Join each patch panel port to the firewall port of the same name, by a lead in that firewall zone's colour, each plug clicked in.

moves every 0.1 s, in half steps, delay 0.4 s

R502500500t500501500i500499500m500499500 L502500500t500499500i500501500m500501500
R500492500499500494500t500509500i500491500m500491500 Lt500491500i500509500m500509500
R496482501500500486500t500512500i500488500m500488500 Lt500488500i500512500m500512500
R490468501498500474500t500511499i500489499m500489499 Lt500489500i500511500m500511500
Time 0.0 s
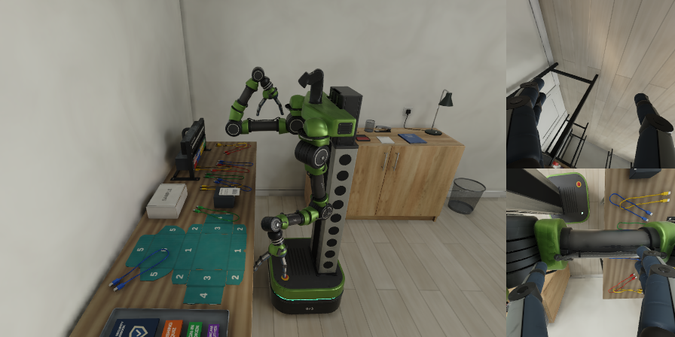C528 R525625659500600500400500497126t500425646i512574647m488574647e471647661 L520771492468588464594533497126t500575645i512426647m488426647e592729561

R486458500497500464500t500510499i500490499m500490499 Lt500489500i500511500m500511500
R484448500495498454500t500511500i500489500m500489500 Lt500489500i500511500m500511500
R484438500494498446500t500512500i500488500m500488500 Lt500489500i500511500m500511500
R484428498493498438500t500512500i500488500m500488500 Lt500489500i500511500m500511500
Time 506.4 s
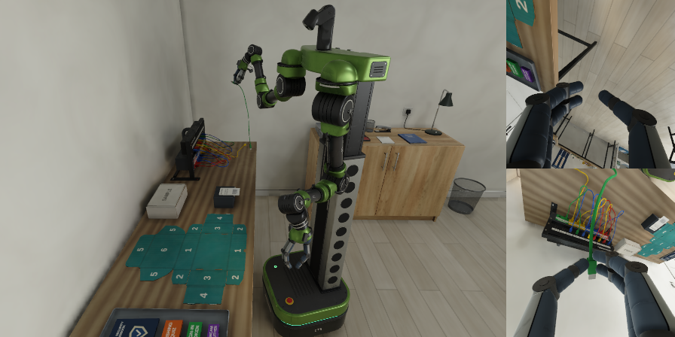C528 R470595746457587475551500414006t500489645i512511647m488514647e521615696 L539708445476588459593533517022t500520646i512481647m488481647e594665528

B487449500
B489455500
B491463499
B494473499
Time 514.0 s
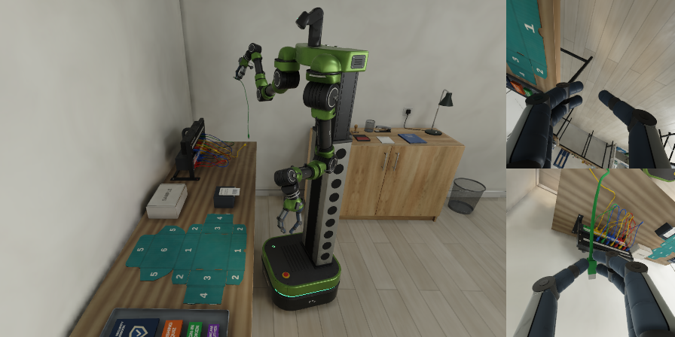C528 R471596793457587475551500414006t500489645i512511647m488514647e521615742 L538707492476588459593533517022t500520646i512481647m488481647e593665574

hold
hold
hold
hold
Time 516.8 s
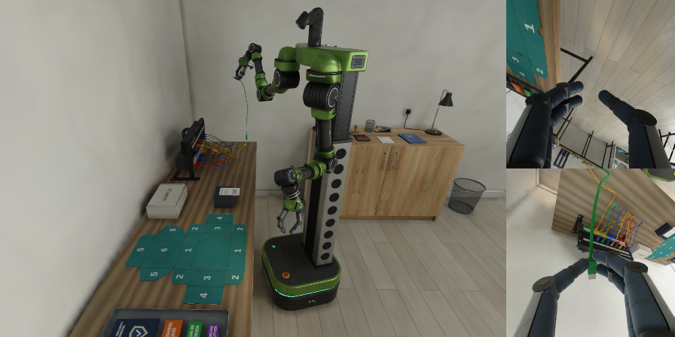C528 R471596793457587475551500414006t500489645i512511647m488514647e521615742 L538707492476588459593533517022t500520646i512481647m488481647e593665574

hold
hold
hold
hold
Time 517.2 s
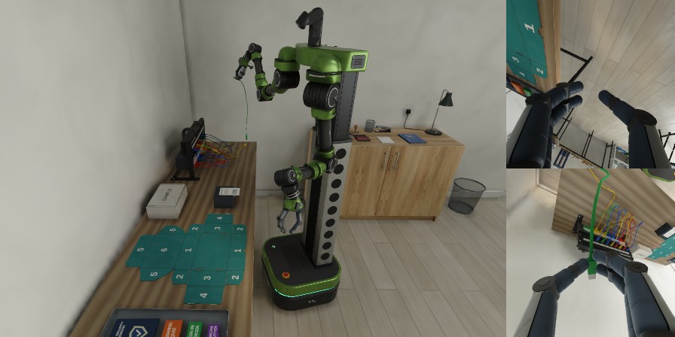C528 R471596793457587475551500414006t500489645i512511647m488514647e521615742 L538707492476588459593533517022t500520646i512481647m488481647e593665574

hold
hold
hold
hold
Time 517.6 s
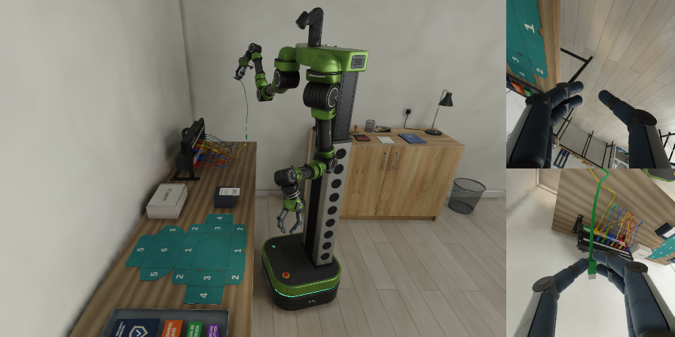C528 R471596793457587475551500414006t500489645i512511647m488514647e521615742 L538707492476588459593533517022t500520646i512481647m488481647e593665574

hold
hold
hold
R486500499498500500500t500514494i500490496m500487495
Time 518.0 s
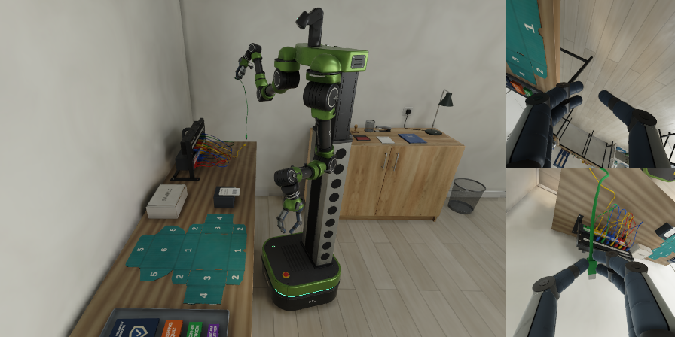C528 R471596793457587475551500414006t500489645i512511647m488514647e521615742 L538707492476588459593533517022t500520646i512481647m488481647e593665574

R466502502496500498500t500513495i500491496m500488496
R439504506494500496500t500512495m500489496
R419508507492502493500t500511495i500492496m500490496
R402520502491502491500t500510496i500492497
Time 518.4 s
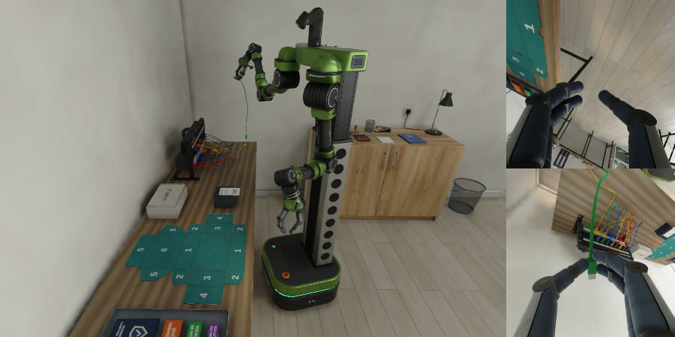C528 R471596793457587475551500414006t500489645i512511647m488514647e521615742 L538707492476588459593533517022t500520646i512481647m488481647e593665574

R394536491489502489500i500493497
R404558472489502487500
R421576453491500485500t500509496
R442590436491500485500m500491497
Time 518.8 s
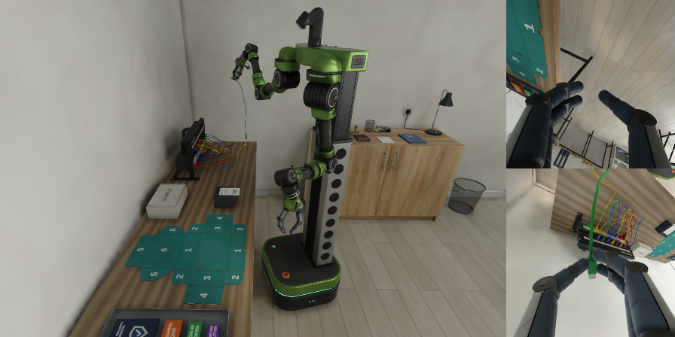C528 R463596794459587472551496414006t500489645i512511647m488514647e516612741 L538707492476588459593533517022t500520646i512481647m488481647e593665574

R459596427493500486500
R469600426493500486500
R471604428493500486500i500494498
R468608434493498484500
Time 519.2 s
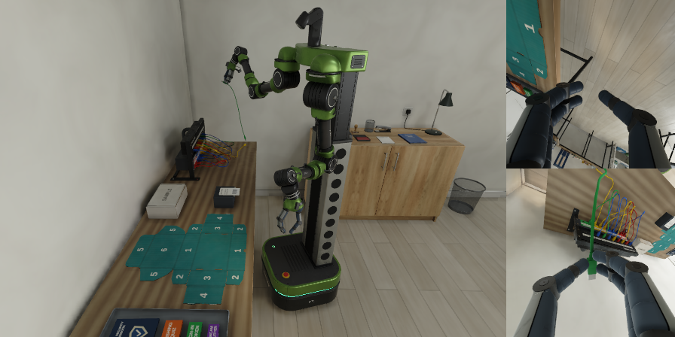C528 R447605791464587467549487414006t500489645i512511646m488514647e507610738 L538707492476588459593533517022t500520646i512481647m488481647e593665574

R464610442495498484500
R459612449495496482500
R457614457497496482500
R456616461497498482500
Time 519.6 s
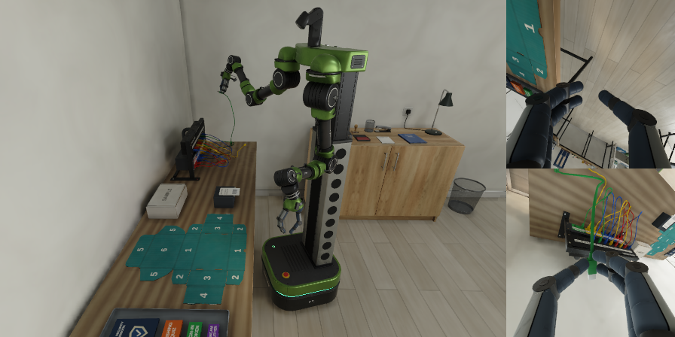C528 R441621780472588463548480415006t500489645i512511646m488515647e503621729 L538707492476588459593533517022t500520646i512481647m488481647e593665574

R458618465499500482500
R464620468501506482500
R470622472505514484500
R479624477509524485500
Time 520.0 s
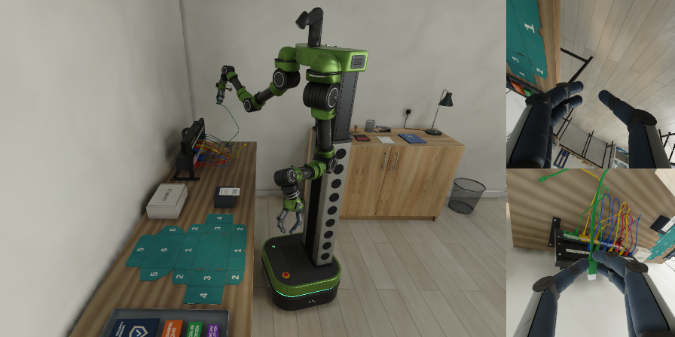C528 R434639772481590460547472416006t500490645i512511646m488515647e499628722 L538707492476588459593533517022t500520646i512481647m488481647e593665574

R489626481515532487500
R495626486519536487500
R499628488523536489500
R497628490525534492500
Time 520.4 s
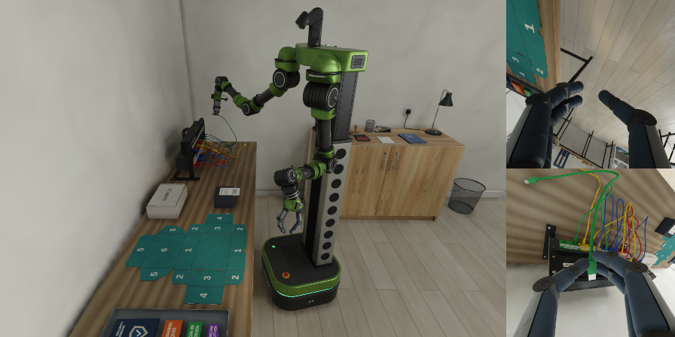C528 R428658767489591460542468415006t500490645i512511646m488515647e497632715 L538707492476588459593533517022t500520646i512481647m488481647e593665574

R497628492527530492500
R492624493528524494500
R488618495528518496500
R482608495528512498500
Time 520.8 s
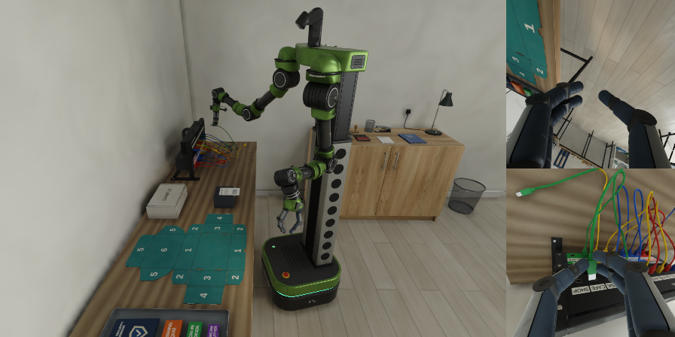C528 R426679764490595470524473407006t500490645i512511646m488515647e498639708 L538707492476588459593533517022t500520646i512481647m488481647e593665574

R478592497524508500500
R478574497520506501500
R480558497516504503500
R488536497
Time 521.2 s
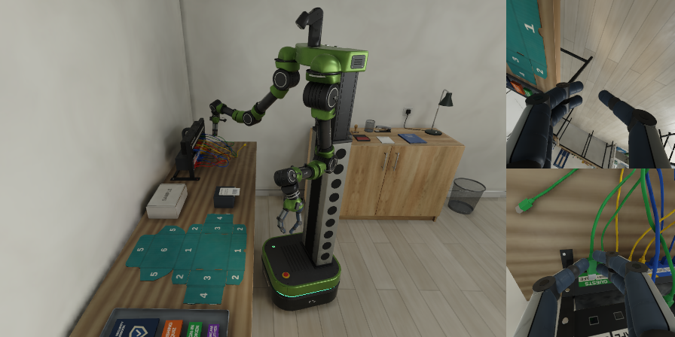C528 R425700764490598485509486401006t500490645i512511646m488515647e499645701 L538707492476588459593533517022t500520646i512481647m488481647e593665574

hold
hold
hold
hold
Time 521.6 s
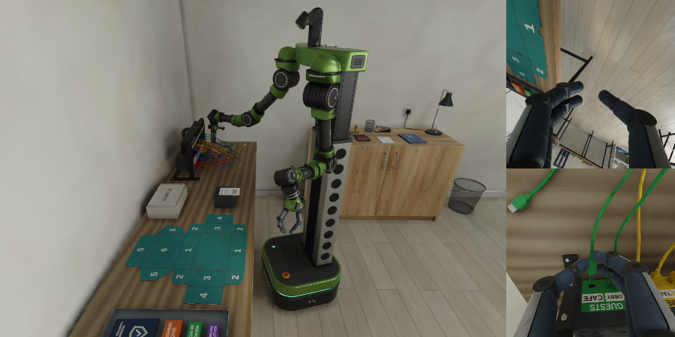C528 R421713764490599497504498400006t500490645i512511646m488515647e497644698 L538707492476588459593533517022t500520646i512481647m488481647e593665574

hold
hold
hold
hold
R502496500
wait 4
R502496498 L502502498
Re500508498 L502508498e500508500
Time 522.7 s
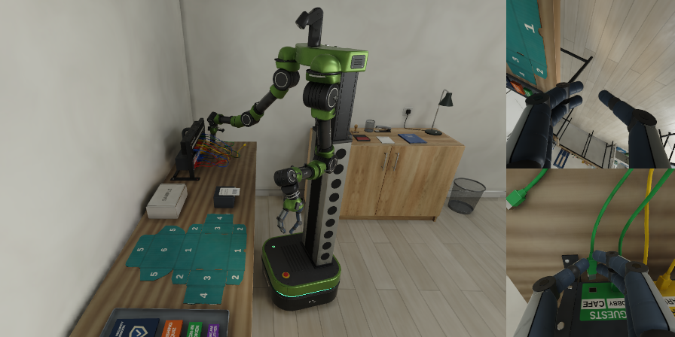C528 R420716764489599499504500400006t500490645i512511646m488515647e496644698 L538707492476588459593533517022t500520646i512481647m488481647e593665574

Re502518498 L502514498e500516500
R502496498e502526498 L502522498e500524500
Re502532498 L502528498e500530500
Re502538498 L502534498e500536500
Re502544498 L502540498e500542500
Re502550498 L502546498e500548500
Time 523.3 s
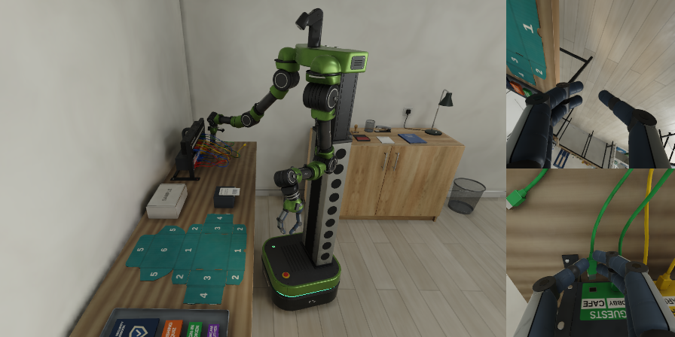C528 R420716764489599499504500400006t500490645i512511646m488515647e496645698 L538709492476588459593533517022t500520646i512481647m488481647e593666574

Re502554498 L502550500e500552500
R504496498e500556498 L502554500e500554500
Re500554500 L502556500e500556500
Re498554502 L502558498e500556500
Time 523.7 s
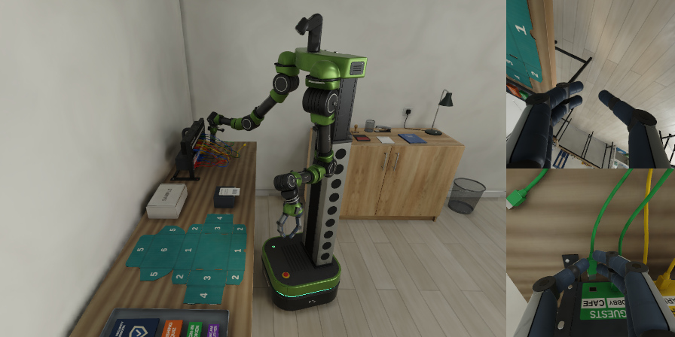C528 R420716764489599500504500400006t500490645i512511646m488515647e497651697 L538714491476588459593533517022t500520646i512481647m488481647e593671574

Re496552502 L502560498e500556500
Re494550504 L502560498e500556500
Re494550504 L502558498e500556500
Re494550504 L502556498e500556500
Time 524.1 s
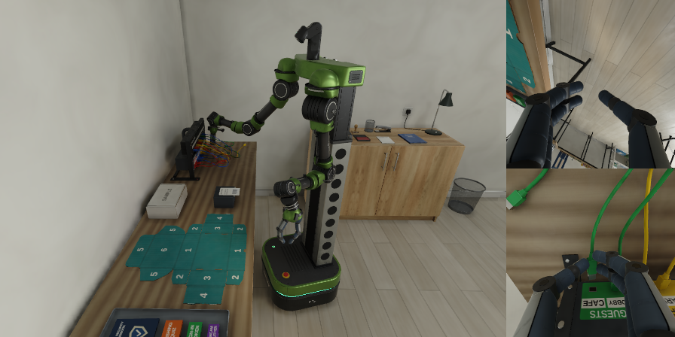C528 R420716764489599499504500400006t500490645i512511646m488515647e497660697 L538723492476588459593533517022t500520646i512481647m488481647e593679574

R502498498e492548503 L502552498e500556500
Re492546505 L502548498e500556498
Re492542505 L502544500e500550498
Re492534505 L502538500e500544498
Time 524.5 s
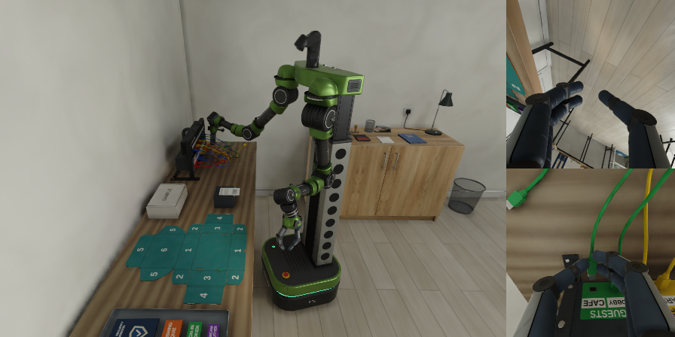C528 R420715764489599500504500400006t500490645i512511646m488515647e497668697 L538732491476588459593533517022t500520646i512481647m488481647e593688574

Re494528504 L502532500e500534500
R502498498 L502526498e500526500
R502500498 L502520498e500520500
L502514498
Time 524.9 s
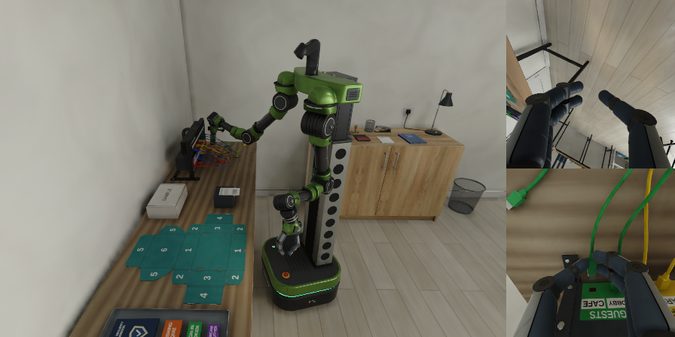C528 R420716764489599499504500400006t500490645i512511646m488515647e496676698 L538740491476588459593533517022t500520646i512481647m488481647e593697574

hold
hold
hold
hold
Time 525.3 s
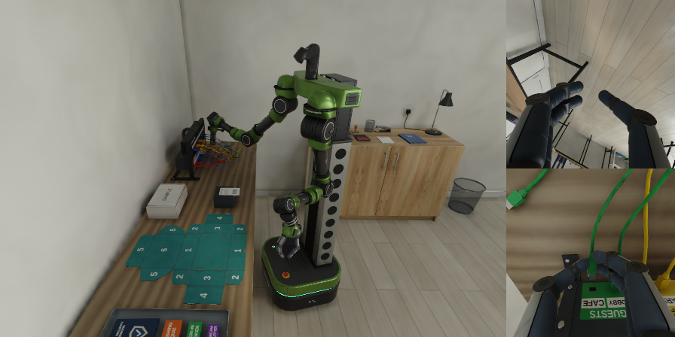C528 R420716764489599499504500400006t500490645i512511646m488515647e495680698 L538744491476588459593533516022t500520646i512481647m488481647e593702574

R496498502492498497500
R490500503482496495500
R484498505474494494500
R482500505472492494500
R480500505470492494500
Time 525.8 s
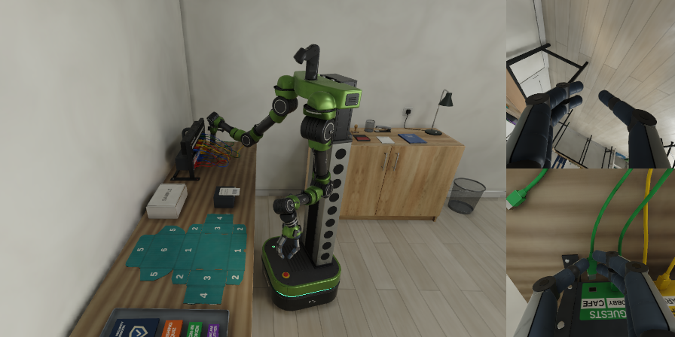C528 R420716764489599499504500400006t500490645i512511646m488515647e495680698 L538745491476588459593533517022t500520646i512481647m488481647e593702574

R482500505472494494500
R488498501480496495500
hold
hold
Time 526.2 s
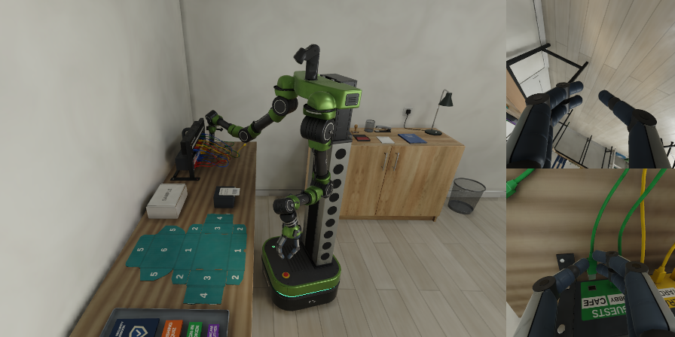C528 R417716765493599486507487401006t500490645i512511646m488515647e491674703 L538745492476588459593533517022t500520646i512481647m488481647e593702574

R502496500
hold
hold
hold
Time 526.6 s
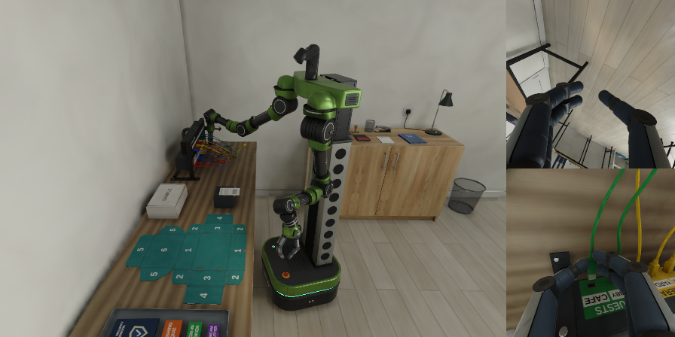C528 R415716765496597475509476403006t500490645i512511646m488515647e487666708 L538745492476588459593533517022t500520646i512481647m488481647e593702574

R494496500498498498500
R488496499
R484494499
R486496499
R490496499
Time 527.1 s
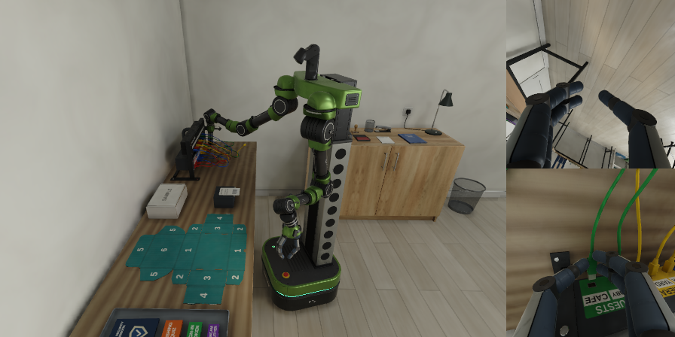C528 R415716765496597475509476403006t500490645i512511646m488515647e487665709 L538745491476588459593533517022t500520646i512481647m488481647e593702574

R490496499
R492496499500500502500
R494498498500500504500
R498498498501500508500
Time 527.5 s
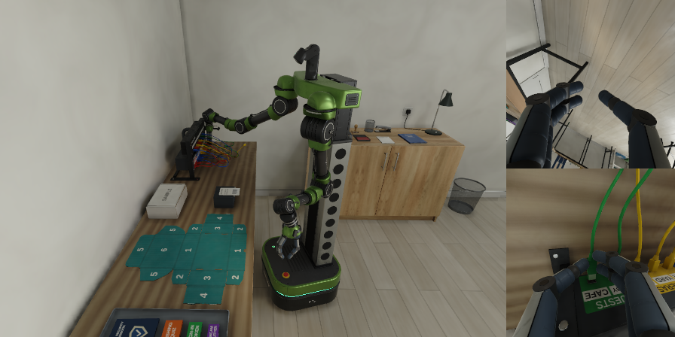C528 R412716765498597474509475404006t500490645i512511646m488515647e484661710 L538745491476588459593533517022t500520646i512481647m488481647e593702574

R498496498501500510500
R498498498501500510500
R496496500499500510500
hold
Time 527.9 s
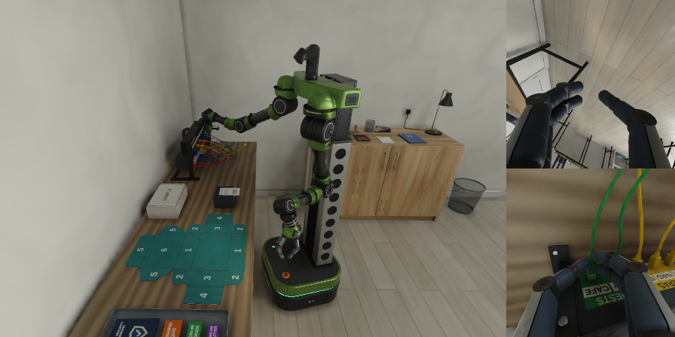C528 R411716765497597474510475404006t500490645i512511646m488515647e483659710 L538745491476588459593533517022t500520646i512481647m488481647e593702574

R496496500
R494496500
R492496497
hold
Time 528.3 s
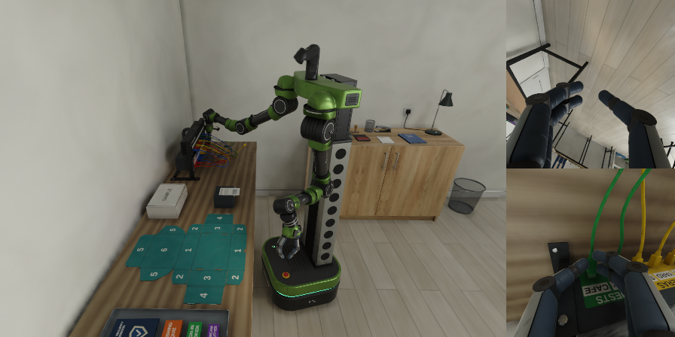C528 R410716765492596475511476404006t500490645i512511646m488515648e485663709 L538745492476588459593533517022t500520646i512481647m488481647e593702574

hold
hold
R498498498t500510496i500492497m500489496
R502496498t500511495m500488495
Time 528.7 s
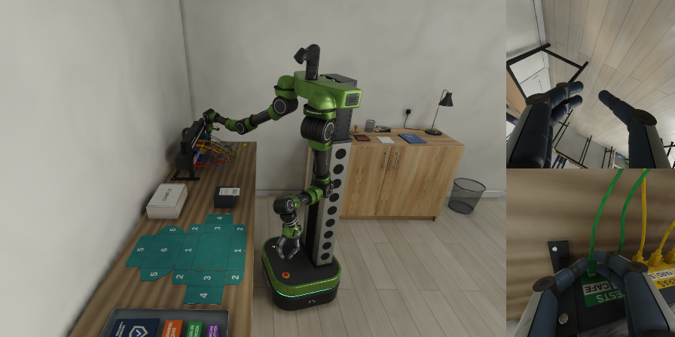C528 R410716765491596474511475404006t500490645i512511646m488515648e485662710 L538745491476588459593533517022t500520646i512481647m488481647e593702574

Rt500506497i500495498m500492497
Rt500497499i500503499m500499498
R502498498t500491500i500507500m500504499
Rt500491501i500508501m500504499
Rt500493501i500508501m500504500
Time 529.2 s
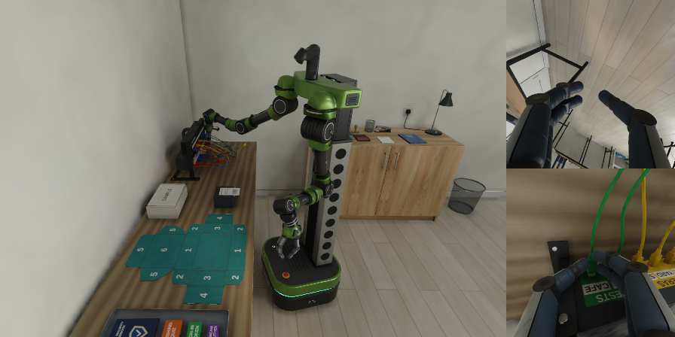C528 R410716765491596474511475404006t500490645i512511646m488515648e485662710 L538745491476588459593533517022t500520646i512481647m488481647e593702574

R504498498502500502500i500504501m500502500
R504498496513504509500t500499500i500501500
R507498492527508516500
R509498489537514520500i500499500
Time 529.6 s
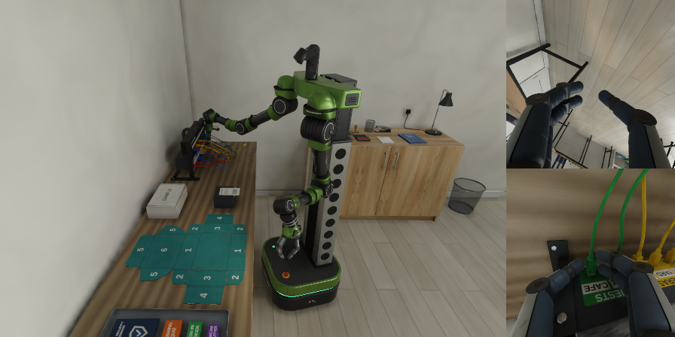C528 R410716765491596474511475404019t500481645i512517646m488518646e485663709 L538745491476588459593533517022t500520646i512481647m488481647e593702574

R509496487539514523500
R509496489529510516500
R507496492517506509500
hold
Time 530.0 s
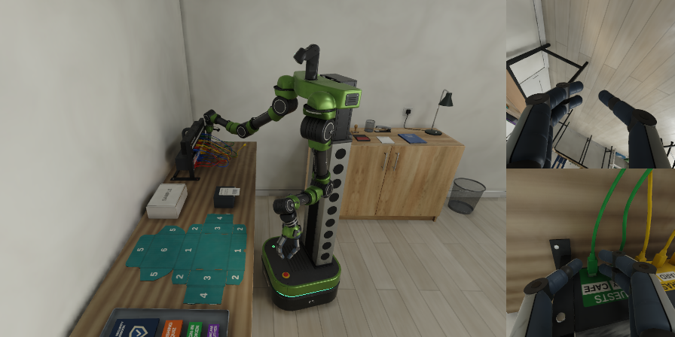C528 R410716765485597483510484402023t500479645i512520647m488519646e487668707 L538745492476588459593533517022t500520646i512481647m488481647e593702574

R502498498t500504500i500496500m500496500
Ri500495500m500495500
Rt500504500i500495500
Rt500504500i500495500m500495500
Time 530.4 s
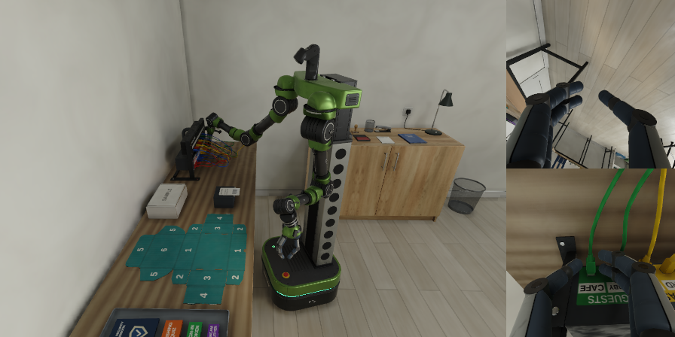C528 R411716764477597499505500400023t500480645i512519647m488519646e494679699 L538745491476588459593533517022t500520646i512481647m488481647e593702574

Rt500504500i500495500m500495500
Rt500504500i500495500m500495500
Rt500499500i500494500m500500499
Rt500503499i500498499m500497499
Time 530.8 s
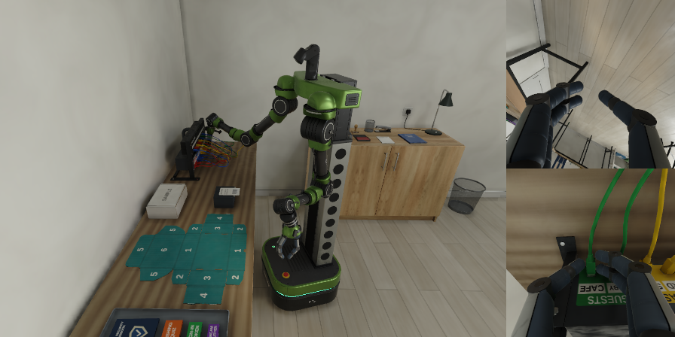C528 R411716764476597499505500400014t500484645i512514647m488515647e494680698 L538745491476588459593533517022t500520646i512481647m488481647e593702574

Rt500508497i500495498m500494498
Rt500514495i500491496m500489497
Rt500514494i500490495m500488496
R498496500
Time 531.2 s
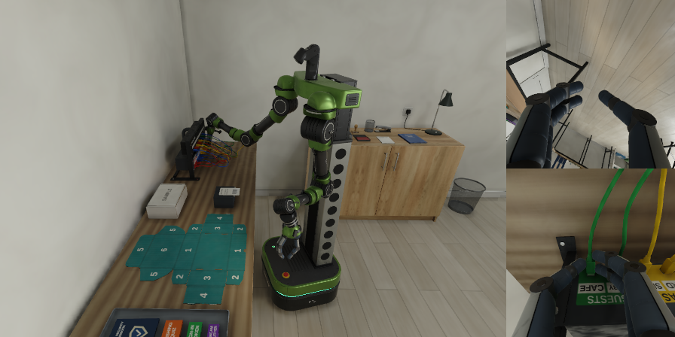C528 R411716764476597499505500400010t500485646i512510647m488513647e494680698 L538745491476588459593533517022t500520646i512481647m488481647e593702574

R494496500
R490496499i500490496
R488496499
R486498499
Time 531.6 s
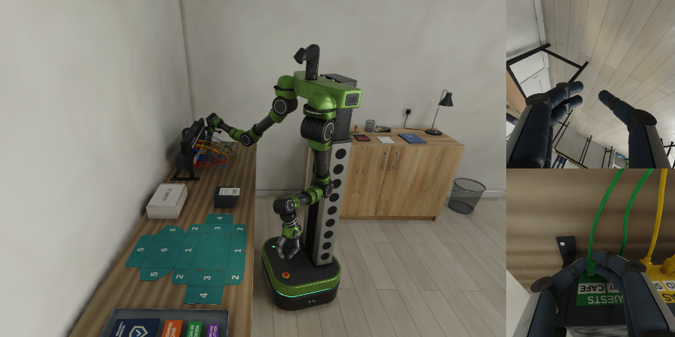C528 R411716764477597499505500400007t500487645i512510647m488512647e494680698 L538745491476588459593533517022t500520646i512481647m488481647e593702574

R484498499
R482498499
R482498499
R480498499
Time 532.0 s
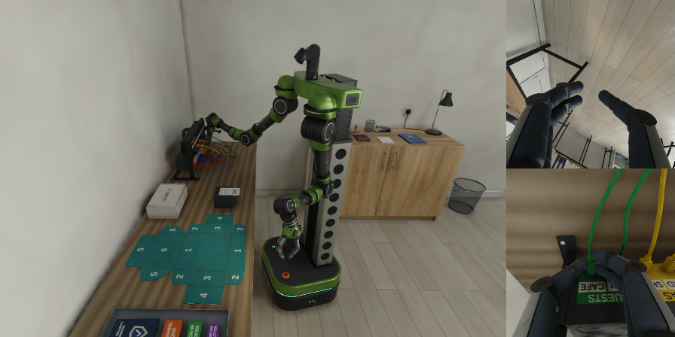C528 R410716764477597499505500400007t500487645i512510646m488513647e493679699 L538745491476588459593533516022t500520646i512481647m488481647e593702574

R480498499
hold
hold
hold
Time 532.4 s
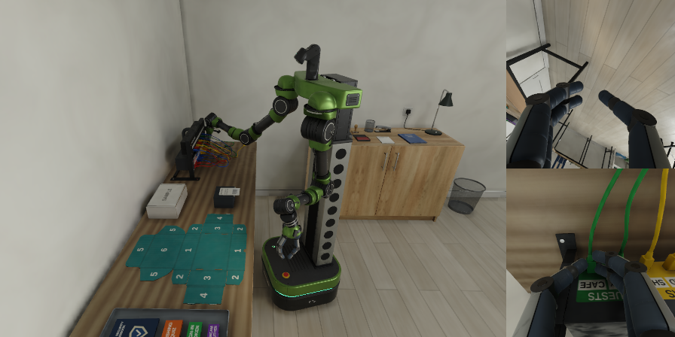C528 R409716764477597499505500400007t500487645i512510646m488513647e492677699 L538745491476588459593533516022t500520646i512481647m488481647e593702574

hold
hold
R494498500
R502498498m500488495
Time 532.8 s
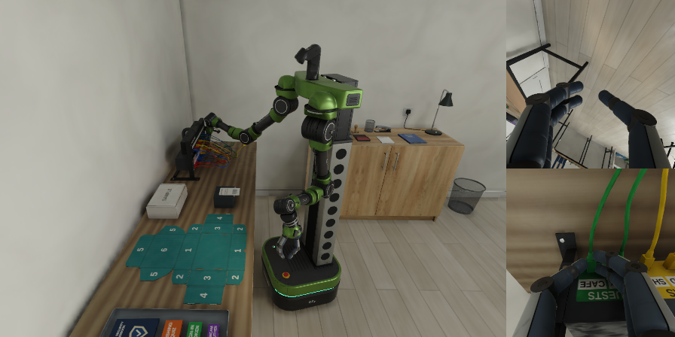C528 R408716764478597499505500400007t500488645i512511647m488513647e491677699 L538745491476588459593533516022t500520646i512481647m488481647e593702574

R502498498t500507497i500494497m500492496
Rt500499499i500502499m500500498
Rt500493501i500508500m500506500
Rt500492501i500508501m500506500
R502496498t500493501i500508501m500506500
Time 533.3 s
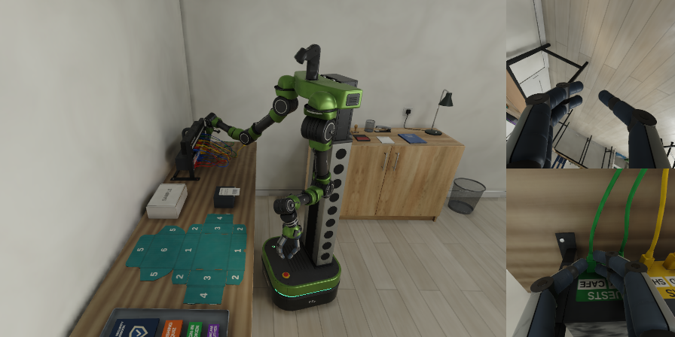C528 R409716764477597499505500400007t500488645i512511647m488513647e492677699 L538745491476588459593533517022t500520646i512481647m488481647e593702574

Rt500497500i500503500m500506500
hold
Rt500501500i500499500m500503501
Rm500500501
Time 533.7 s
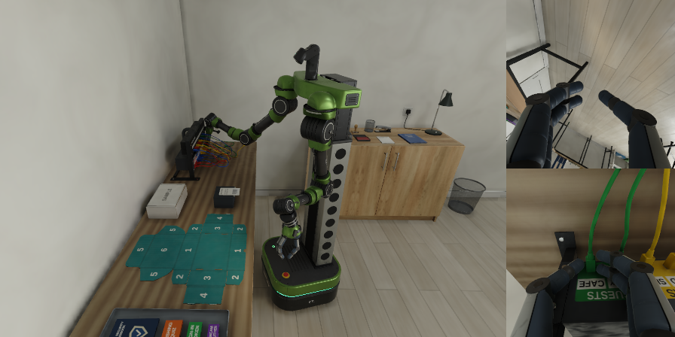C528 R408716764477597499505500400019t500481645i512518647m488516646e492678699 L538745491476588459593533517022t500520646i512481647m488481647e593702574

Rm500498500
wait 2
R514478499
R528456498500504500500
R546434499502514500500
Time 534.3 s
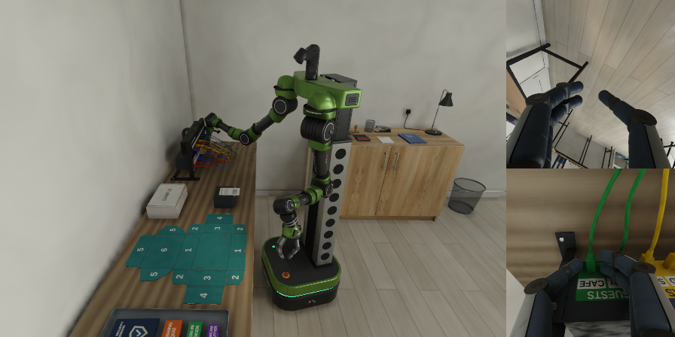C528 R408716764476597499505500400023t500480645i512519647m488520647e492678699 L538745491476588459593533517022t500520646i512481647m488481647e593702574

R560422500502528500500
R566414504504538500500
R566410508504546500500
R561408510506550500500
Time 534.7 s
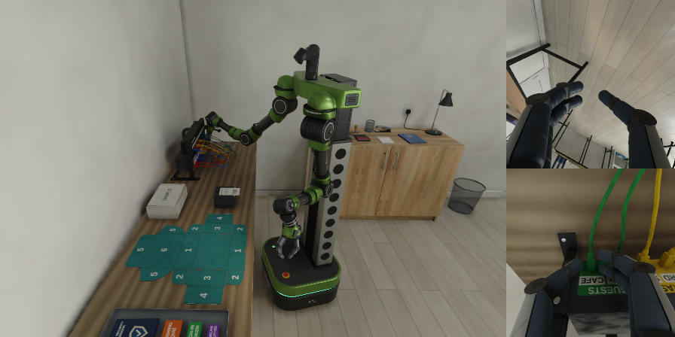C528 R411712764476597499504500400022t500480645i512519647m488519646e493678699 L538745491476588459593533517022t500520646i512481647m488481647e593702574

R557410510506552502500
R555418512508552503500
R555430514508552505500
R555450516508552505500
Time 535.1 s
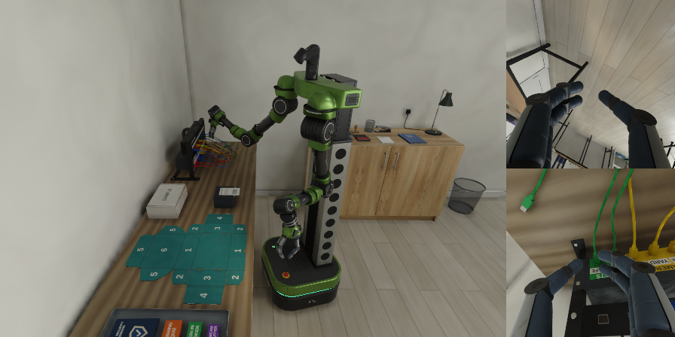C528 R420699765477597506484502401022t500480645i512519647m488519646e495680699 L538745491476588459593533517022t500520646i512481647m488481647e593702574

R557470518508552507500
R553492517510548507500
R551508519510544507500
R545520517508538507500
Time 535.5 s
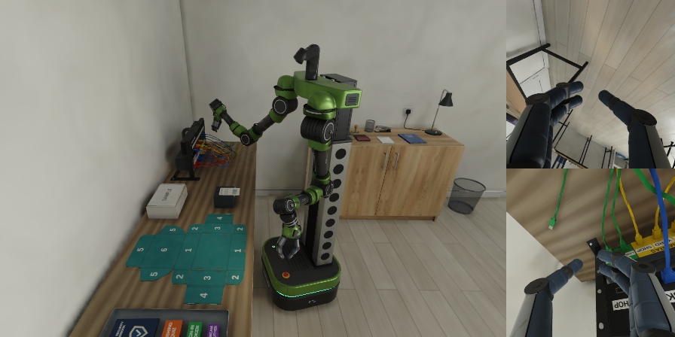C528 R429687767478596517456506410022t500480645i512519647m488519646e494679699 L538745491476588459593533517022t500520646i512481647m488481647e593702574

R539526515506530506500
R525522510504520504500
hold
R506502500502504500500
